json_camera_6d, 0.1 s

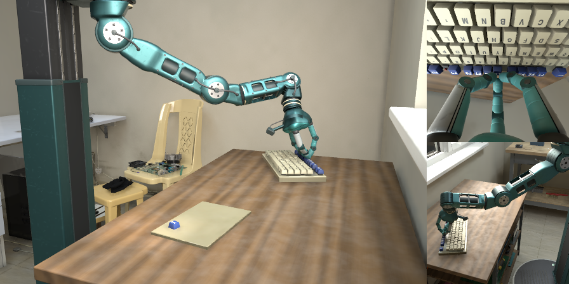R 317 38 1222, 39 91 17, 42 -34 84, 1, tips 0 -11 153, 10 6 153, -3 2 150. Base. Camera 319, 0 -98 -19
{"arm": {"position": [0.317, 0.038, 1.222], "rotation": [-0.819, 0.250, 0.517, 0.424, -0.343, 0.838], "gripper": 0.001, "thumb": [0.000, -0.011, 0.153], "index": [0.010, 0.006, 0.153], "middle": [-0.003, 0.002, 0.150]}, "base": [0.000, 0.000, 0.000]}

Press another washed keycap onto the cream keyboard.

{"arm": {"position": [0.316, 0.040, 1.222], "rotation": [-0.822, 0.242, 0.516, 0.426, -0.339, 0.839], "gripper": 0.001, "thumb": [0.000, -0.013, 0.151], "index": [0.010, 0.006, 0.151], "middle": [-0.009, 0.005, 0.151]}, "base": [0.000, 0.000, 0.000]}
